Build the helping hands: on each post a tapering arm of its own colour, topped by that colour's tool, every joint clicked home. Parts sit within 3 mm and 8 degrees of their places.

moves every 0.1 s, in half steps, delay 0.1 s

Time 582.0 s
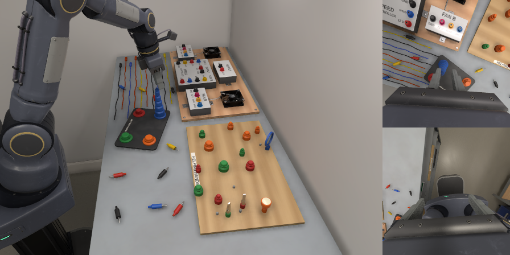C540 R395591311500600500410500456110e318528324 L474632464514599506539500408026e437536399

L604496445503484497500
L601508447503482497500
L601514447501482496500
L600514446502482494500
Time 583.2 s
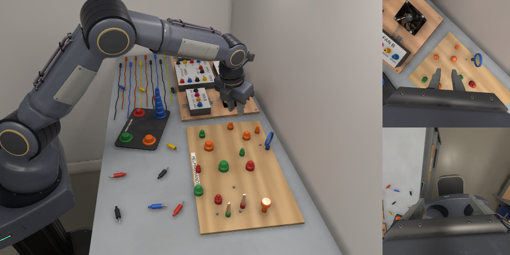C540 R395592311500600500410500456110e318528324 L538640430516597518571501430026e461552388

L597520449501484496500
L587524455501484496500
L568526464503486497500
L541520478501492496500
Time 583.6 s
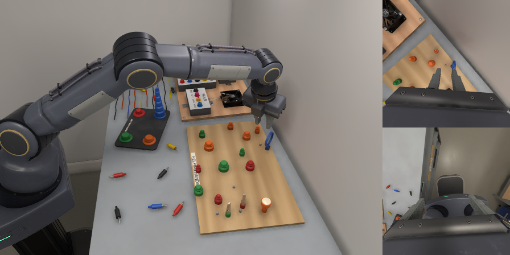C540 R395592311500600500410500456110e318528324 L557645420516597521579501438026e474568383

hold
L500498500501500498500
hold
hold
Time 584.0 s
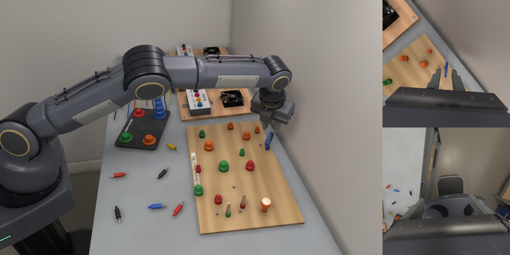C540 R395592311500600500410500456110e317528324 L561647418516596522580500440026e477574382

L499508502
L499520502
L498536501
L498546501500502500500
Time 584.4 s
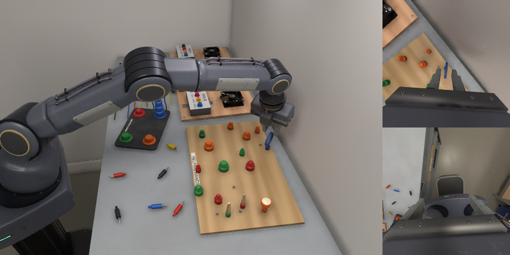C540 R395592311500600500410500456110e318528324 L561649418516596522580500440026e478575382

L498552501500504500500
L498548501
L496540501
L498528499501502498500
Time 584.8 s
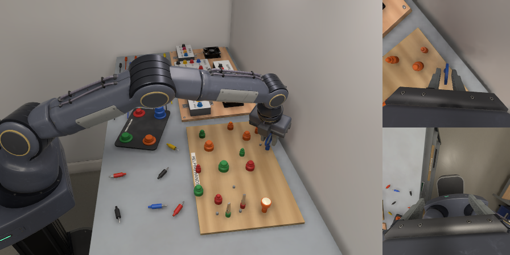C540 R395592311500600500410500456110e318528324 L561660418516596522579501439026e480579382

L498514499
hold
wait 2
L496496501498500499474
hold
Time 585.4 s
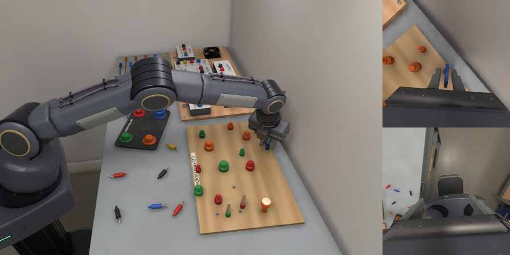C540 R395592311500600500410500456110e318528324 L561663418517596522579500438026e480581382

L498496501500500500500
hold
hold
hold
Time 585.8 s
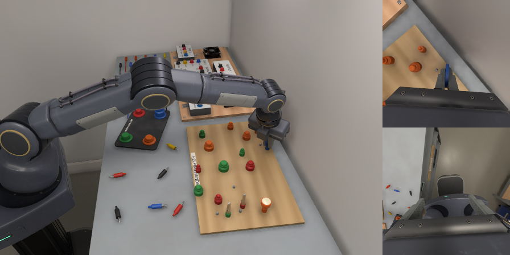C540 R395592311500600500410500456110e318528324 L561663418517596522579500438006e480581382

L488488505
L476468512
L454450523
L428444536
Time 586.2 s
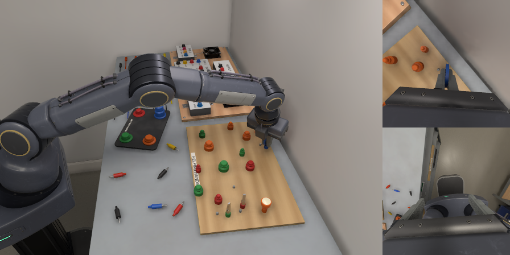C540 R395592311500600500410500456110e318528324 L559661419517596522579500438006e479577382

L408450548
L399454553
L399460553
L397460553
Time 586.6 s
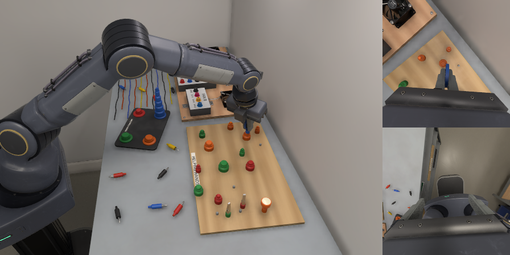C540 R395592311500600500410500456110e318528324 L542651428518596522579500438006e468560384

L396462555
L399462553500502500500
L396462557
L396462555
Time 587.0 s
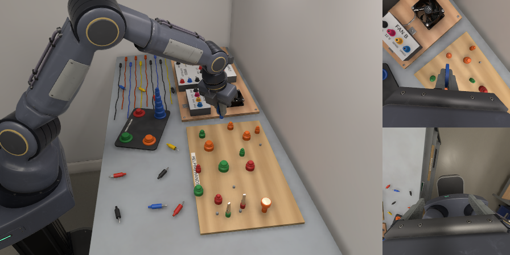C540 R395592311500600500410500456110e318528324 L522643438518596522578500438006e455546389

L399464553
L396464555
L396464555
L397464553
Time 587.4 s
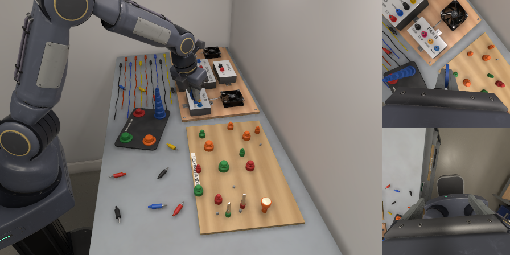C540 R395592311500600500410500456110e318528324 L501636450518596522578499437006e440537394

L397464553
L399468553
L406476549
L425488540
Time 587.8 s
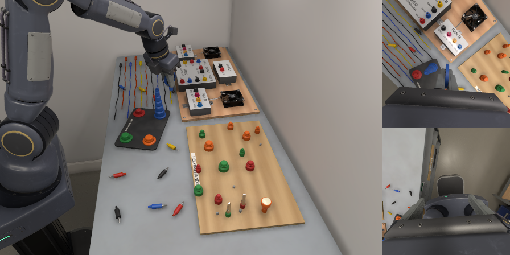C540 R395592311500600500410500456110e318528324 L480629461518596522578499437006e428532395

L453498522
L477500510
hold
hold
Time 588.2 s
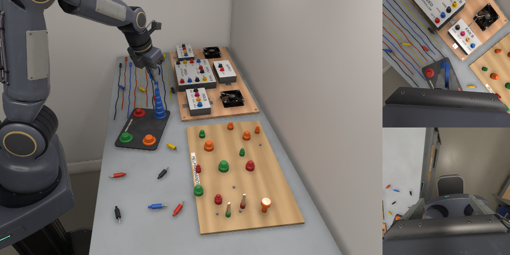C540 R395592311500600500410500456110e318528324 L469628466518596522578500437006e426531395

hold
hold
hold
L499500498
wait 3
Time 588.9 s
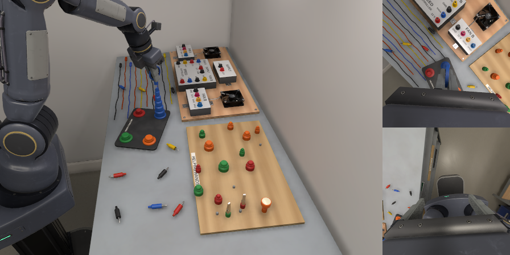C540 R395592311500600500410500456110e318528324 L469628466518596522578500437006e426531395

L498508501
L499518502
L499520502
L498514501
L496510499
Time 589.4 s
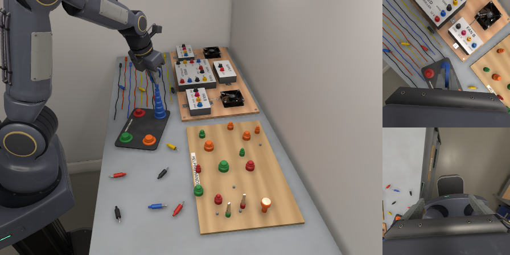C540 R395592311500600500410500456110e318528324 L469631467518596522578500437006e429532395

L498510499
L498518499
L498526499
L499534498
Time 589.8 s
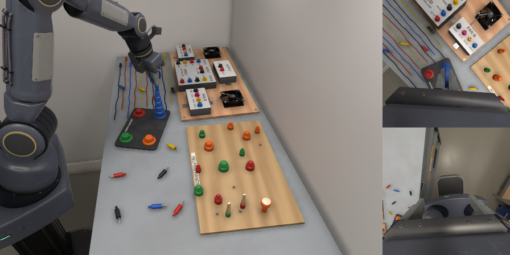C540 R395592311500600500410500456110e318528324 L469632467519596522578499437006e430532395

L499542498
L499544498
L500532500
L501524498
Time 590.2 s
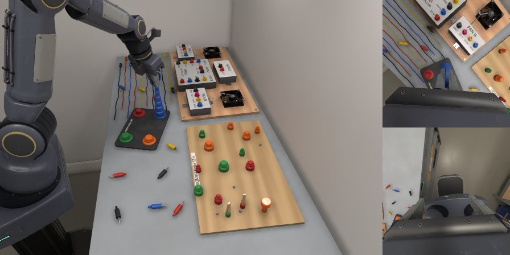C540 R394592311500600500410500456110e318528324 L469633467519596522578499437006e432533396

L501514498
L500504500
L500496500
L498494499
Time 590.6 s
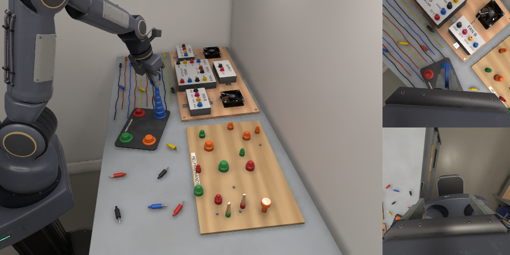C540 R395592311500600500410500456110e318528324 L469633467518596522578499437006e431533395

hold
hold
L498494501502500501534
hold
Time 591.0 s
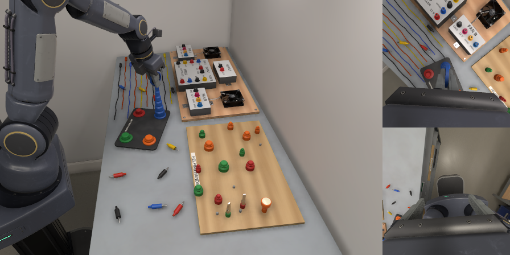C540 R395591312500600500410500456110e318528324 L469633467518596522578500437006e431533395

hold
L498494501501500498500
hold
hold
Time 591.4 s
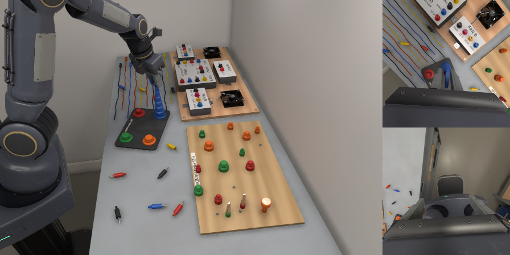C540 R395591311500600500410500456110e318528324 L469633467518596522578500437027e430533395

hold
hold
L499496498
L499474498500502500500
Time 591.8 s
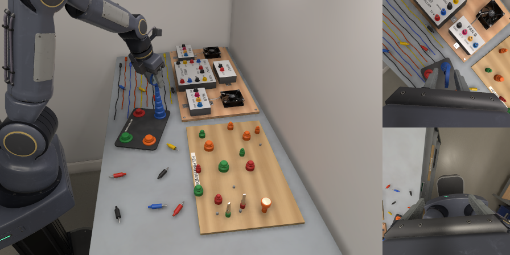C540 R395591311500600500410500456110e318528324 L469633467518596522578500437040e430533395

L501446496499506502500
L506418491498510501500
L515404483498514501500
L534408466499518504500
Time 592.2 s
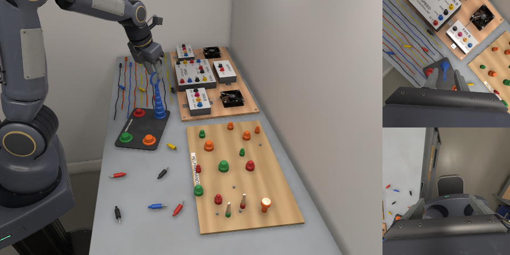C540 R395591311500600500410500456110e318528324 L470621465518596520575500433040e423530395

L553428448499518504500
L570470434497518503500
L576508427497516503500
L576536425497518503500
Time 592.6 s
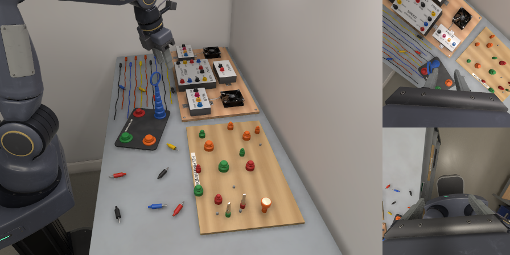C540 R395591311500600500410500456110e318528324 L482610454518597517565501424040e415528395

L573548429497518503500
L573556429498518501500
L572554432498516501500
L571554430498518501500
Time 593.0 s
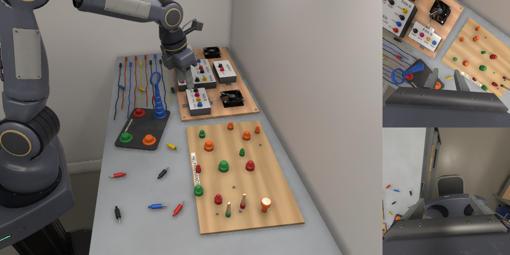C540 R395592311500600500410500456110e318528324 L498620439518598513556501417040e424531395

L571554430499518504500
L573556429499518502500
L573556431498518501500
L573554431498518501500
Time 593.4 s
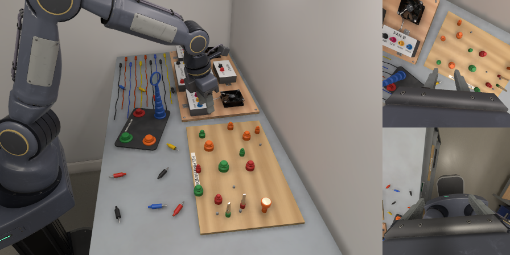C540 R395592311500600500410500456110e318528324 L514632425517598510544502410040e438536393

L570552432497516503500
L573554431497516503500
L573556431498518501500
L570556434498518501500
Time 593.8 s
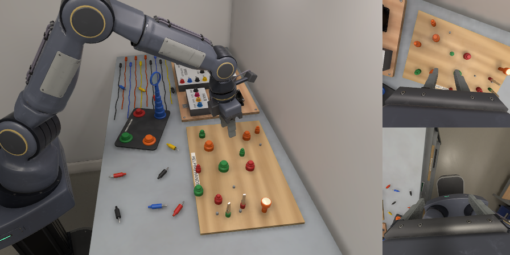C540 R395592311500600500410500456110e318528324 L529643411515599506534501406040e453545389

L565556437498518501500
L551552450498514501500
L537544464498512501500
L517524482
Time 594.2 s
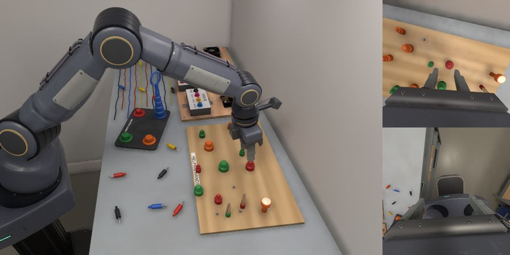C540 R395592311500600500410500456110e318528324 L542655398513599503522500403040e466556384

hold
L498496499501500498500
hold
L498500501
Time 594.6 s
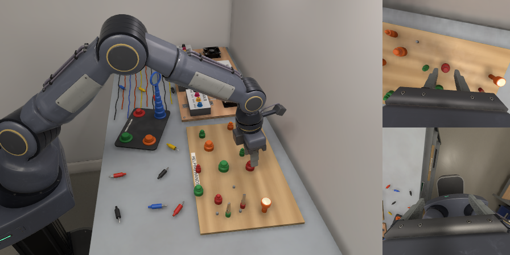C540 R395592311500600500410500456110e318528324 L543657397513599503520500402040e468559384

L497510503
L499522504
L499528504
L499526502
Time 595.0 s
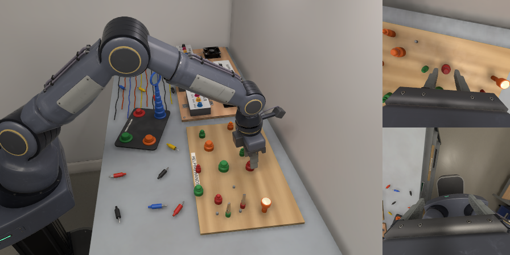C540 R395592311500600500410500456110e318528324 L543660397513599503520500402040e469560384

L498516501
hold
hold
hold
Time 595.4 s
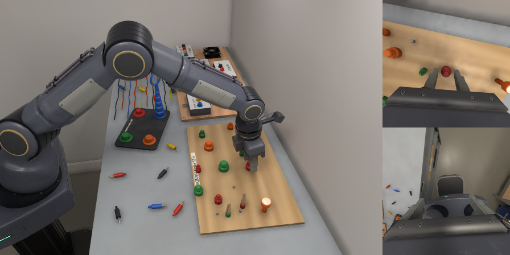C540 R395592311500600500410500456110e318528324 L543664397514599503520500402040e470562384

hold
hold
L496496501
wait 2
L498498501
hold
L498498501500500500460
hold
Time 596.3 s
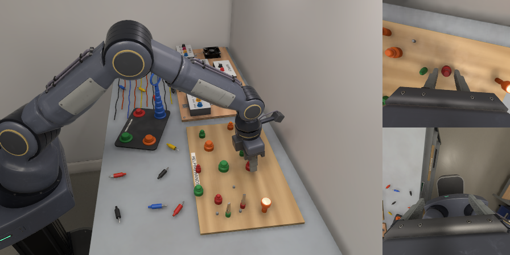C540 R395592311500600500410500456110e318528324 L543663398513599503520500402040e470562384

hold
hold
hold
hold
hold
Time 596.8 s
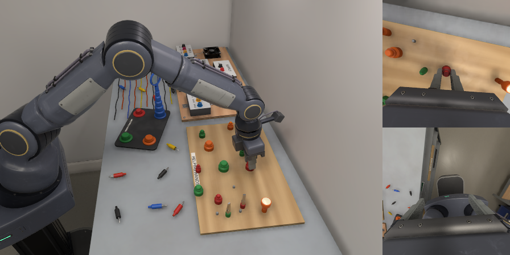C540 R395592311500600500410500456110e318528324 L543663398513599503520500402020e470562384

hold
L496494501
L489476503
L476456506
L447444513
L417444517
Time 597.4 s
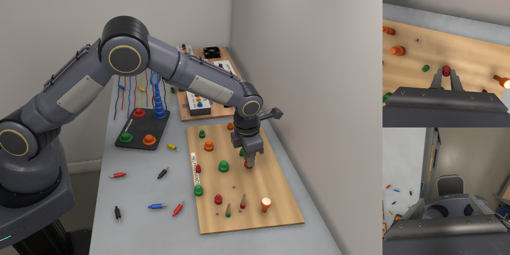C540 R395592311500600500410500456110e318528324 L541659398514599503520500402020e468559384

L397454522
L389466526
L387476526
L389480526
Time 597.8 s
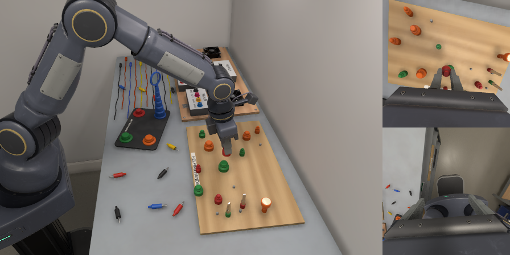C540 R395592311500600500410500456110e318528324 L522650402514599503520500402020e453544388

L390482530
L389484534
L393484544
L395484552
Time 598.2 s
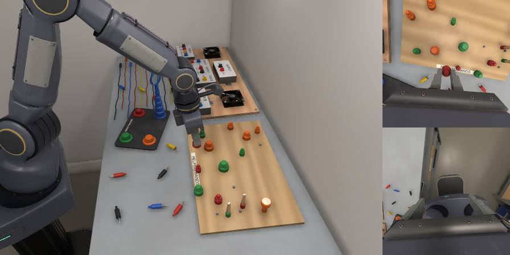C540 R395592311500600500410500456110e318528324 L500647408514599503520500402020e436535393

L400484562
L409484567
L415484576
L420484582
